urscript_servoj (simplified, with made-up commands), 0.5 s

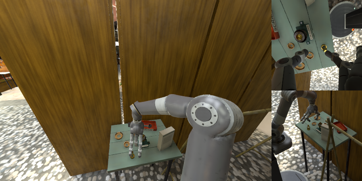R joints 48 23 65 116 -42 67 -154, 504 61 145, -2 1 -100, -96 27 2, 55, tips 0 -40 176, 30 123 158, 0 38 179, -30 120 161. Torso joints 752. Base. Camera 31 143 776, 90 -14 -42, -15 -99 0
servoj([0.8318, 0.3984, 1.1293, 2.0238, -0.7368, 1.1709, -2.6850])
rq_move(162)
set_thumb([0.000, -0.040, 0.176])
set_index([0.030, 0.123, 0.158])
set_middle([0.000, 0.038, 0.179])
set_ring([-0.030, 0.120, 0.161])
set_torso([0.752])
set_base([0.000, 0.000, 0.0000])

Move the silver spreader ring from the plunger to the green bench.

servoj([0.8036, 0.5266, 1.0062, 1.8751, -0.8345, 1.2394, -2.6613])
rq_move(163)
set_index([0.030, 0.124, 0.157])
set_middle([0.000, 0.038, 0.178])
set_ring([-0.030, 0.125, 0.157])
set_base([0.000, 0.000, 0.0001])
